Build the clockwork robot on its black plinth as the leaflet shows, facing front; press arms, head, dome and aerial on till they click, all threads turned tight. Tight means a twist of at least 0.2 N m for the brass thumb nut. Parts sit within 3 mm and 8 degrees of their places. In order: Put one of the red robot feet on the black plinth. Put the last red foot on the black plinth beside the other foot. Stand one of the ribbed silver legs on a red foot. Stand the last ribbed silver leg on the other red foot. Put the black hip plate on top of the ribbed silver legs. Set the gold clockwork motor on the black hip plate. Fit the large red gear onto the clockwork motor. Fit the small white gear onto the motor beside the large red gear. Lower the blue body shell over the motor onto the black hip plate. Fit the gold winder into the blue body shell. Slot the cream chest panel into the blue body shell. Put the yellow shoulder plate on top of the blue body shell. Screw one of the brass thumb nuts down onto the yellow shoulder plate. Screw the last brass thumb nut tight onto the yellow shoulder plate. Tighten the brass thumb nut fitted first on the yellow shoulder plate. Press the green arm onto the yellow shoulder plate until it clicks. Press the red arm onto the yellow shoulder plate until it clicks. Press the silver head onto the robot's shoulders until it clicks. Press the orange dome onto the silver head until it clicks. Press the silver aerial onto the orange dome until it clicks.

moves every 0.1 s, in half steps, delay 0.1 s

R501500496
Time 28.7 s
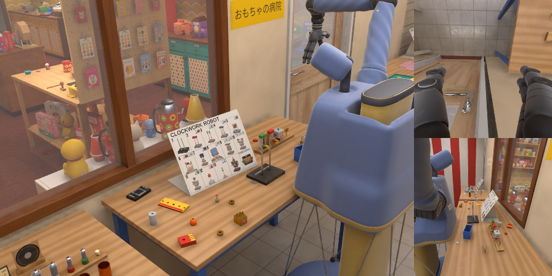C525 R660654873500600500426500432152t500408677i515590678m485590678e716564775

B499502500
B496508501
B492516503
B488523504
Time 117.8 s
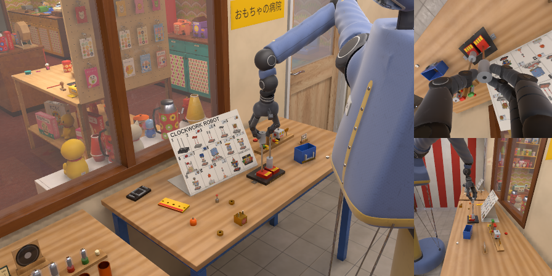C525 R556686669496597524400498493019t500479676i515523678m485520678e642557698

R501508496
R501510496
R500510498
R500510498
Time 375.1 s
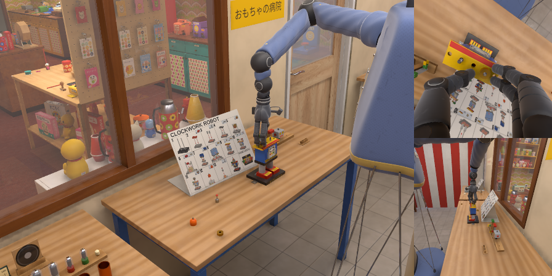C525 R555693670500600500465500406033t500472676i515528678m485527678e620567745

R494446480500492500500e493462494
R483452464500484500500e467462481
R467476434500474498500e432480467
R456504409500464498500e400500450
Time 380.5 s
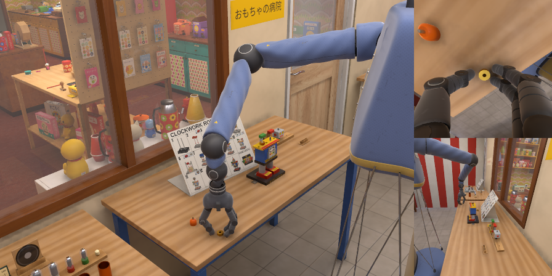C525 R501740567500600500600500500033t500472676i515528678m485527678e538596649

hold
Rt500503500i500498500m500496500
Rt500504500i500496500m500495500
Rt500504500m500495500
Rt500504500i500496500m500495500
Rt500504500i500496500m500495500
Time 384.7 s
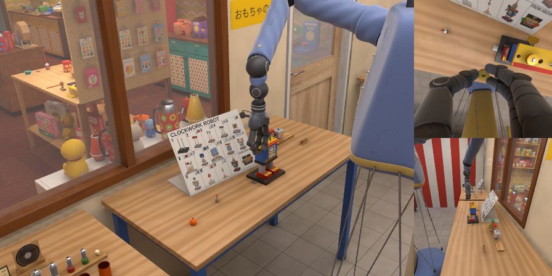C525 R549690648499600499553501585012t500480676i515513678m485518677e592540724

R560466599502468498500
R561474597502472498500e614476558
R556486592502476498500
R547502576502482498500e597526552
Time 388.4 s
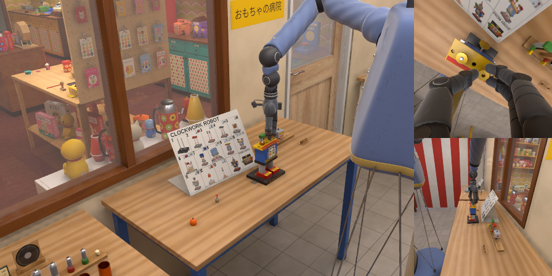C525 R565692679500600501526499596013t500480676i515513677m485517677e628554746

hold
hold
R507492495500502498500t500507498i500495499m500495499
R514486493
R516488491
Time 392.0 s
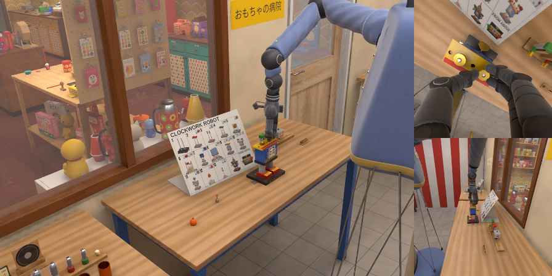C525 R565695679496600502527499596012t500480676i515513678m485518677e632561748

R501500496500538500500t500509497i500491497m500492497
R501500496500576500500
R501500496500588500500e490504498
R499500496500590500500
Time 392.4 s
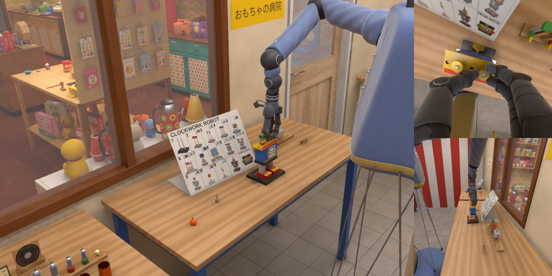C525 R565695679497600503560499580012t500480676i515513678m485517677e631562748

R499500496500590500500
R499500496500592502500e496506499
R500502498500594502500
R498500498500594500500
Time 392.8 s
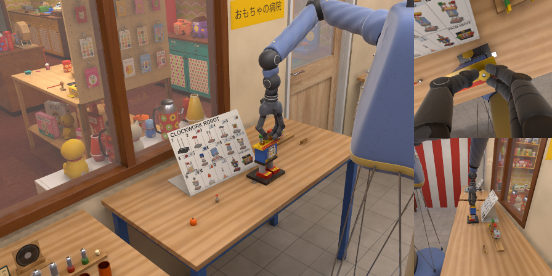C525 R565695680500600504599499514012t500481676i515513678m485517677e629564748

R498500498500594500500e496506499
R499502496500596500500
R499500496500598500500
R498500498500598500500e507512504
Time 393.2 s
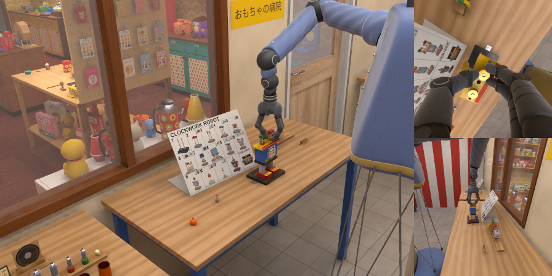C525 R565695680504600503583499445012t500481676i515513678m485517677e629566748

R498500498500598502500e508506502
R498500498500598502500
R498502498500600502500
R498500498500600500500e519512508
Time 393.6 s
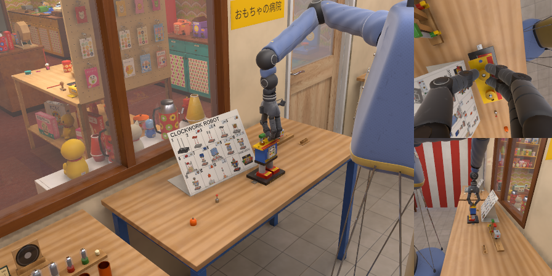C525 R566695680504600500523499403012t500481676i515513678m485517677e632569749

R498500498500598500500
R498500498500598502500e518510504
R498500498500598502500
R498502498500596502500
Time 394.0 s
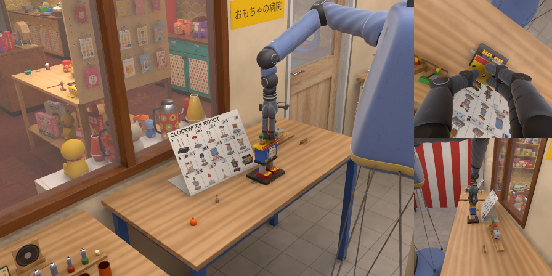C525 R566695680503600497451499413012t500480676i515513678m485517677e635571750

R498500500500594502500
R498500500500594502500
R498500498500594500500
R498500498500594500500
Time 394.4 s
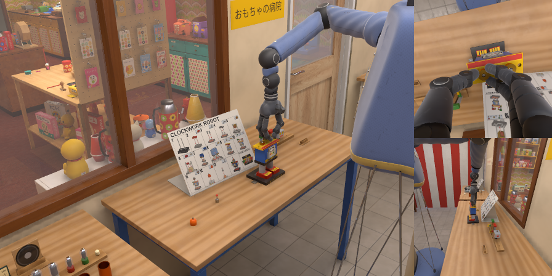C525 R566695679501600496409499458012t500480676i515513678m485517677e639574751

R500502500500596502500
R500500500500594502500e507492504
R500500498500592500500
R500500498500570500500
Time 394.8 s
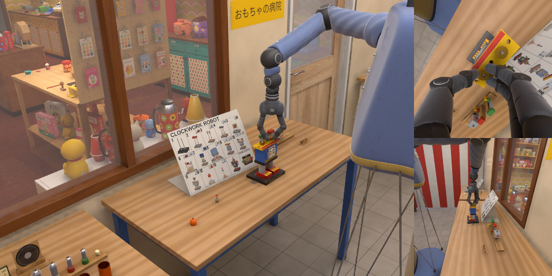C525 R566695679498600496404499528012t500480676i515513678m485517677e641576752

R500500500500532502500
R500500500502508500500
hold
hold
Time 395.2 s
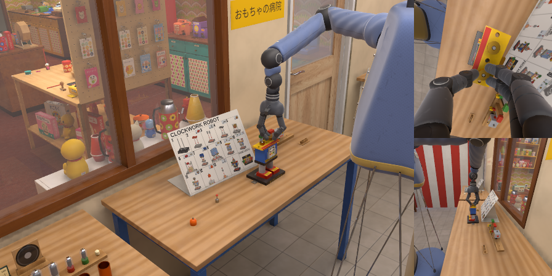C525 R566695679497600497413499549012t500480676i515513678m485517677e641576752

R502500500t500505498i500496498m500497499
R502502500500498500500t500501500i500499500m500500501
R500502498505498497500t500498500i500501500m500501500
R498504498507494495500t500497500i500503500m500503500
R498506500505462497500t500496500i500504500m500504500e477490493
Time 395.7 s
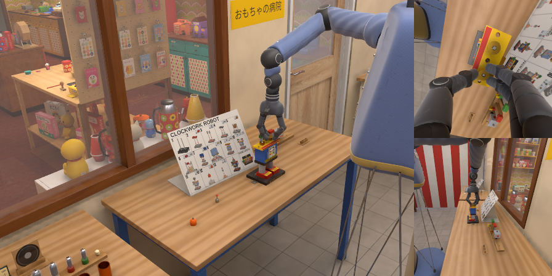C525 R566695679498600498412500548014t500479677i515514678m485518678e639576751

R502502498502426498500t500494500i500511500m500507500
R502500498502412500500t500494500i500511500m500505500
R500500498502410500500t500498500i500507500e498492500
R500500500500408500500
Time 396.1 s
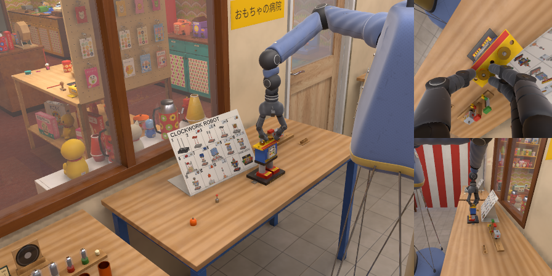C525 R566696680500600500400500495030t500472677i515525678m485524678e636574750

R500500500500408498500e498490500
R500500498502410498500
R498500498502410500500e498492500
R500502498500410500500
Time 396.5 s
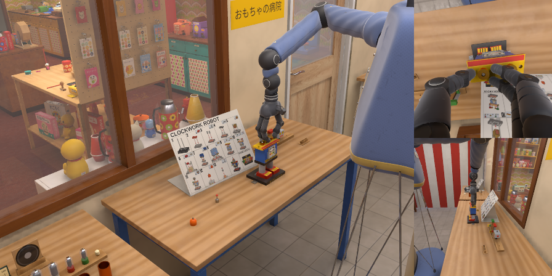C525 R566696680500600500428500431030t500473677i515526678m485525678e635572750

R500500498500410500500e502490500
R498500498500410500500m500501501
R498500498500408500500
R500500498502410500500e495490497
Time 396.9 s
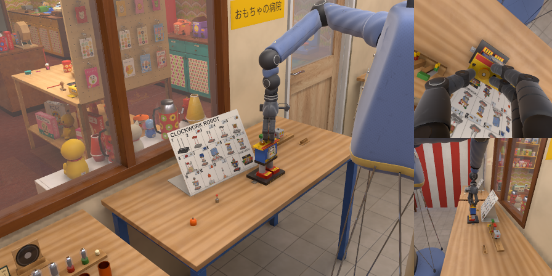C525 R565696680500600499489499401030t500473677i515526678m485525678e635571750

R500500498502410500500
R499500496500406500500
R499500496500406500500e495488497
R499500496502406500500
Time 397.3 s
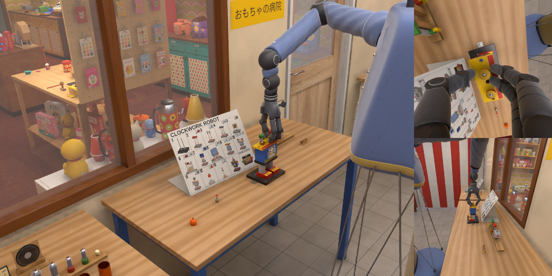C525 R565696680500600499557500418031t500473677i515526678m485526679e634568750

R499500496502404500500
R501502496500404498500e496490499
R501500496500406498500
R501500494502406500500
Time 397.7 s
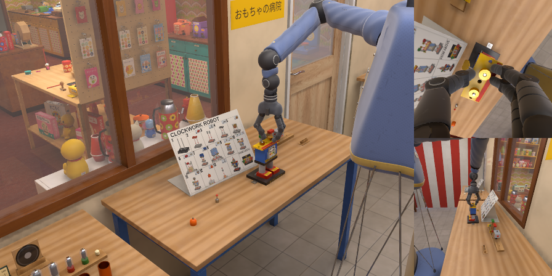C525 R565696680500600500595500469030t500473677i515526678m485526679e633566749

R501500496500406500500e502490500
R501500496500406500500
R501500496500404500500e500488500
R503500497500404500500
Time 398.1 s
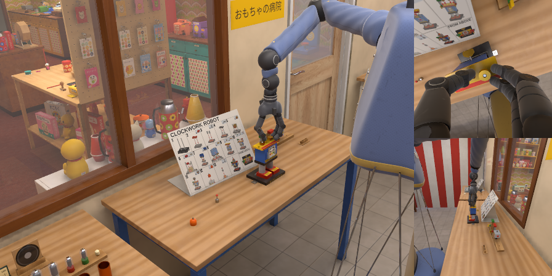C525 R565696679500600500591500540030t500473677i515526678m485526678e632565749

R503500497502406500500e500488500
R503502495502406500500
R501500496500404500500e498490498
R503500497500406500500
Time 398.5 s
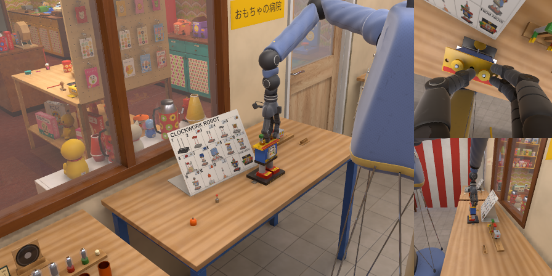C525 R565696679500600500532500595030t500473677i515526678m485525678e630561748

R505500497500408500500e500490498
R502500498500408498500
R500500498500430500500
R501502496500468500500
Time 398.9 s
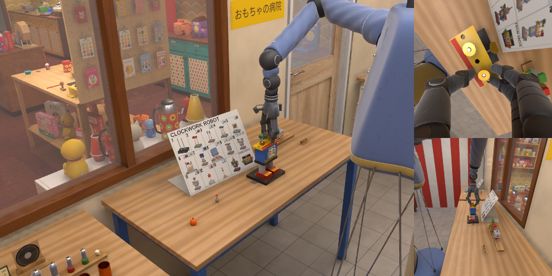C525 R565695679500600500463500593030t500473677i515526678m485526679e630560748

R503500497
hold
hold
hold
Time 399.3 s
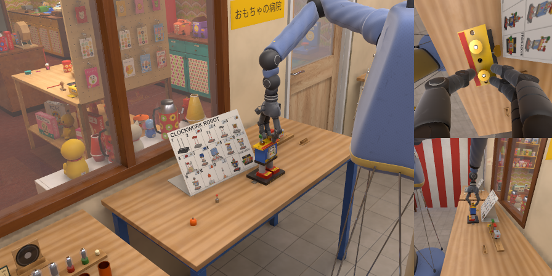C525 R565695679500600500456500590030t500473677i515526678m485526679e630560748

Rt500505500i500495500m500494500
hold
Rt500505500i500495500m500494500
Rt500505500i500495500m500494500
Rt500505500i500495500m500494500
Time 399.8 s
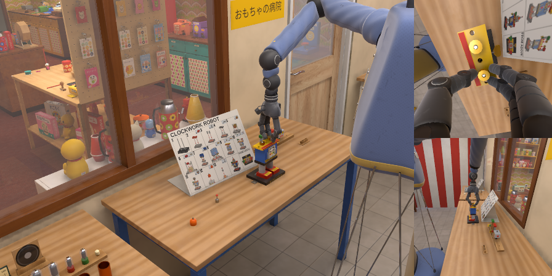C525 R565696679500600500456500590021t500477677i515521678m485520679e630560748

Rt500501500i500495500m500499499
Rt500499500i500494500
R500502498t500502499i500499499m500496498
Rt500508497i500496498m500492498
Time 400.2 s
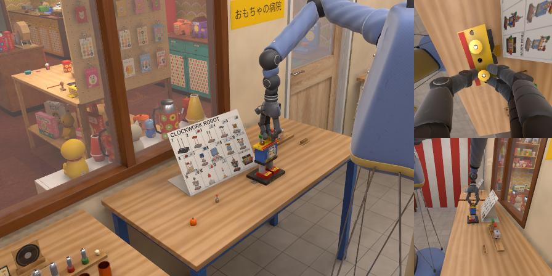C525 R565696679500600500457500590016t500478677i515516679m485519678e630560748

Rt500513496i500494497m500489497
R501500496500520500500i500493497e500498500
R499500496500558500500
R498500498500584500500t500512495i500492497
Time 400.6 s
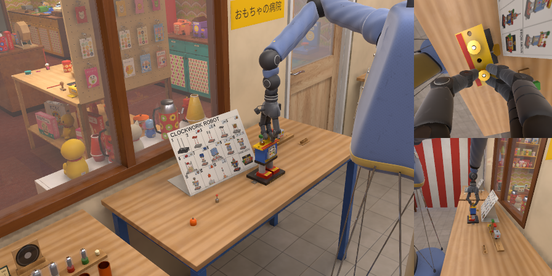C525 R565696679500600500476500597013t500481677i515515678m485517678e630560748

R498500498500590502500t500513495i500491497m500488496e506510501
R498500498502592502500t500515494i500490496m500487495
R498500498500592500500
R498500498500592500500e505510503
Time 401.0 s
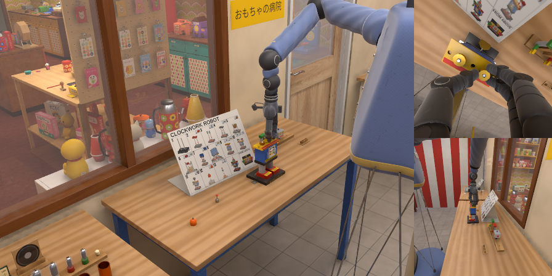C525 R565696679500600500545500589012t500481677i515515678m485517678e631563748

R498500498500592500500t500514494
R498500498500590502500e504506501
R500500498500590502500
R500500498500592500500
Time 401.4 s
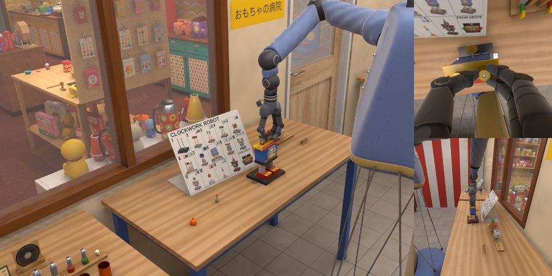C525 R565696679500600500592500539012t500482676i515516678m485517678e632564749

R500500498500592500500e504512501
R498500498500592500500
R500500498500592502500e508510502
R500500498500592502500
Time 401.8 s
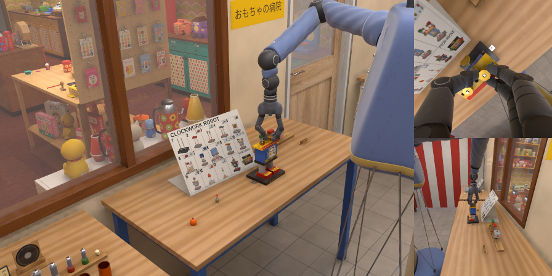C525 R565696680500600500595500469012t500482676i515516678m485517678e633567749

R500500498500592500500
R500500498500590500500e504508501
R499500496500592500500
R499500496500592502500e506508501
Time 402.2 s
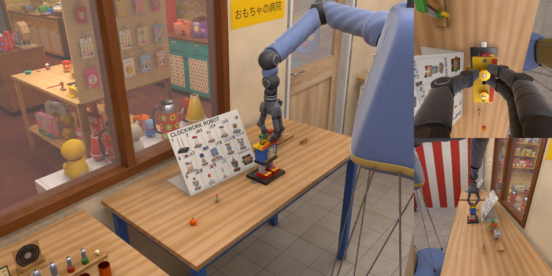C525 R565696680500600500552499415012t500482676i515516678m485516678e634569750

R499500496500592502500
R499500496500592500500e505506503
R499500496500592500500
R499500496500592500500
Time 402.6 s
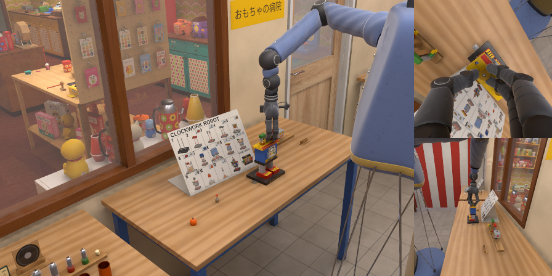C525 R566696680500600500493500400012t500482676i515516678m485516678e635570750

R499500496500590502500i500489496m500489496e506508501
R499500496500592502500
R499500496500592502500e506506501
R499500496500592502500
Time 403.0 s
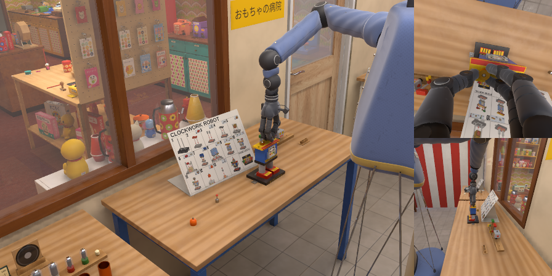C525 R566696680500600500424500435012t500481676i515515678m485516678e635572750

R499500496498592500500
R499500496498592502500e503508503
R499500496500592502500
R497500495500592502500
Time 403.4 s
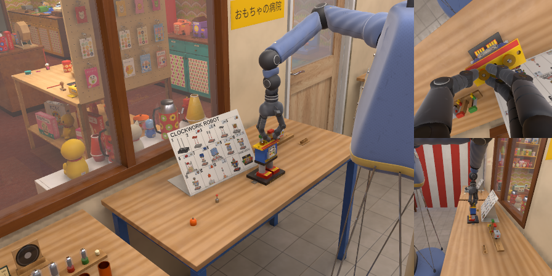C525 R566696679501600500400501500012t500481676i515515678m485516678e636574750

R497500495500592502500e503508503
R498500498500578502500
R498500498500540502500
hold
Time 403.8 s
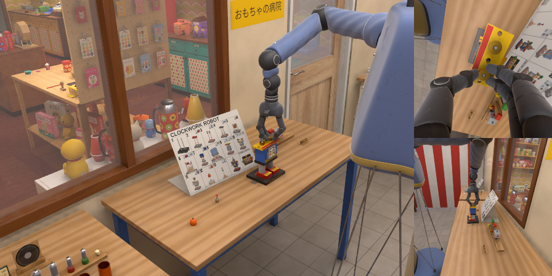C525 R566696679501600500413501550012t500481676i515515678m485516678e636576750

hold
R500500498500500500500
hold
hold
hold
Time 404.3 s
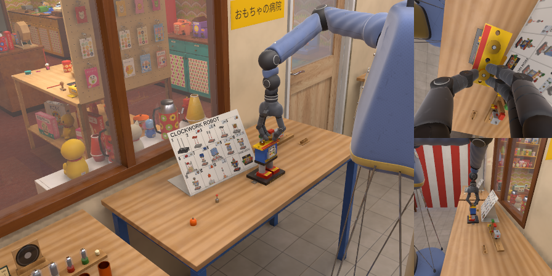C525 R566696679501600499414501551012t500481676i515515678m485516678e636576750

R500500498500500500500
Rt500515494m500490497
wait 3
R500500498500498502500t500508497i500494498m500495498
R498500498502494502500t500501500i500499500m500499500
Rt500499500i500501500m500501500
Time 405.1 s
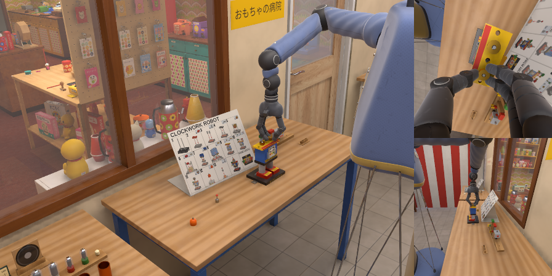C525 R566696679501600499414501551012t500481676i515515678m485516678e637576751

R498498498500492500500t500498500i500503500m500503500
R500500498500460500500t500497500i500504500m500504500
R500500498500426500500t500494500i500508500m500509500e503494503
R500500498500412500500t500494499i500508500
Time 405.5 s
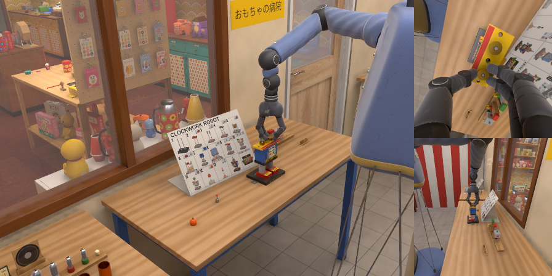C525 R566696679500600500404500530020t500476677i515518678m485519678e636575750

R500500498502408500500e500490500
R502502498502408500500t500500499
R500498498500408500500t500501500e502490500
R500498500500408500500
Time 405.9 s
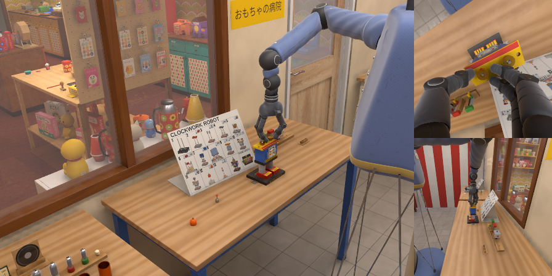C525 R566696680500600500408500460031t500472676i515525678m485526678e636573750

R500502498502408498500
R500504498502408498500e494494499
R498500498500408500500
R500500498500408500500e502490500
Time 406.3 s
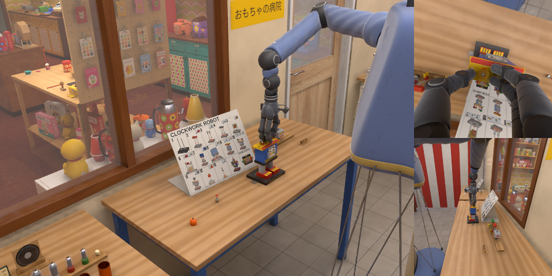C525 R565696680500600500457500410030t500473676i515525678m485526678e635572750

R500500498500410500500
R498498498500410500500
R498500498502408500500e496490499
R499500496502408500500
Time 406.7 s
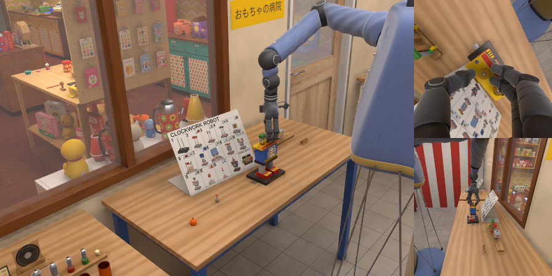C525 R565696680500600500526500403030t500473676i515525678m485526678e634570750

R499500496500408500500
R501502496500408500500e498490498
R499500496502410500500
R499498496502408500500
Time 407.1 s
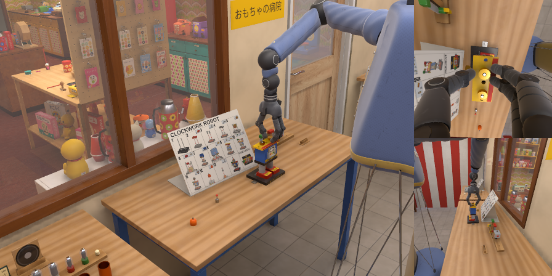C525 R565696680500600500577500437030t500473676i515525678m485526678e634568750

R501500496500408498500e496490499
R503502495500410498500
R501500494500408500500e500490500
R501500496500408500500
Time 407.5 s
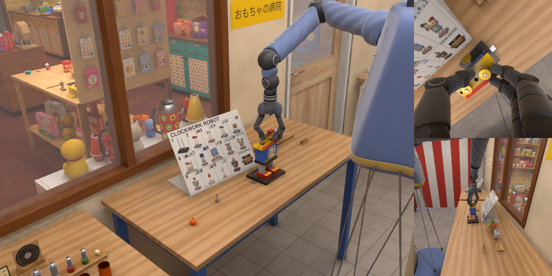C525 R565696679500600500599500511030t500473676i515525678m485526678e632566749

R501500496500408500500e500488500
R503500497500408500500
R503500497502410500500
R503500497502410500500e500490500
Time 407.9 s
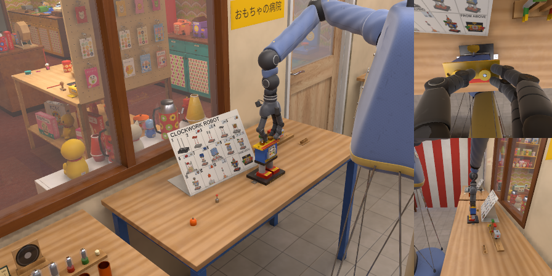C525 R565695679500600500568500573030t500473676i515525678m485526678e631564748

R503500497500408500500
R503500497500408500500e498486498
R503500497500408500500
R503500497500408500500
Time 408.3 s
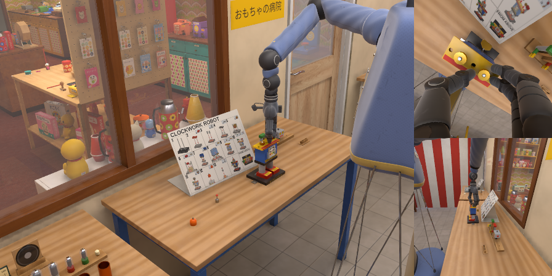C525 R565695679500600500504500600030t500473676i515525678m485526678e630561748

R503502497500412498500e498492498
R502500498500440500500
R500498498500478500500
hold
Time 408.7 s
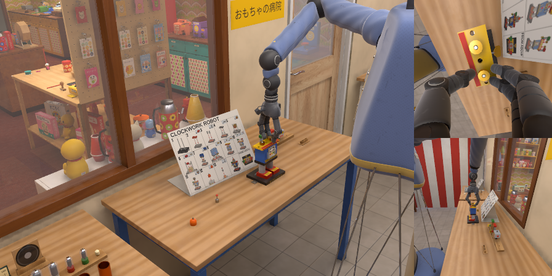C525 R565695679500600500452500588030t500473676i515525678m485526678e631560748

hold
R501502496t500502500i500498500m500497500
Rt500504500i500495500m500494500
Rt500504500
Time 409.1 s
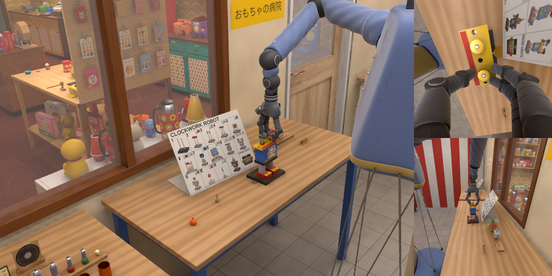C525 R565696679500600500452501588028t500474676i515524678m485524678e630560748

Rt500504500i500495500m500494500
Rt500504500i500495500m500494500
Rt500504500i500495500m500499499
Rt500499500i500495500m500500499
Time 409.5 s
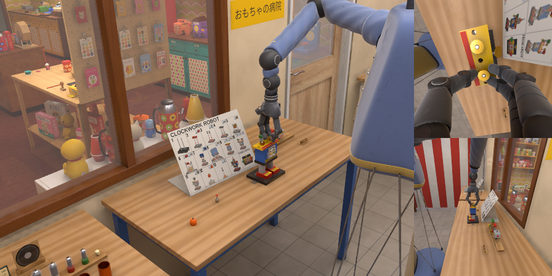C525 R565696679500600500452500588018t500478676i515518678m485519679e630560748

Ri500495500
Rt500504499i500498499m500495499
Rt500510497i500495497m500492498
R501500496502502500500i500494497m500492498
R501500496502532500500t500510496i500493497m500491497
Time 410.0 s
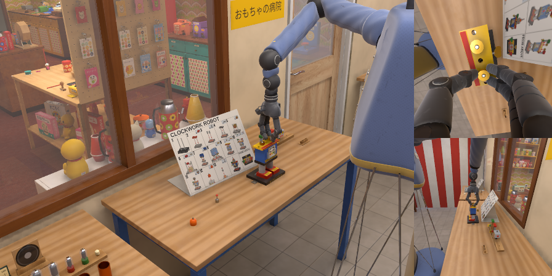C525 R565696679500600500453500588015t500480676i515515677m485519678e630560748

R500500498500570500500t500509497
R498500498500588500500t500509497m500490497e509510506
R498500498500592502500t500511496i500492497m500489496
R499500496500592502500t500513495i500491497m500487495e507508504
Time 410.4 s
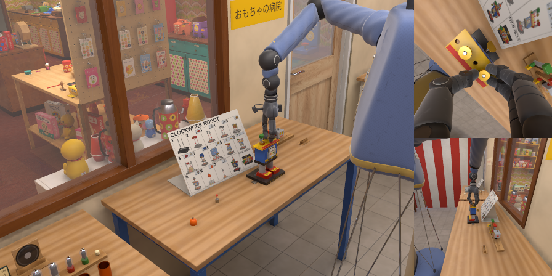C525 R565696679500600500512500599014t500480676i515515677m485519678e631563748

R499500496500592500500
R499500496500592500500
R499500496500592500500e505510503
R500500498500592502500
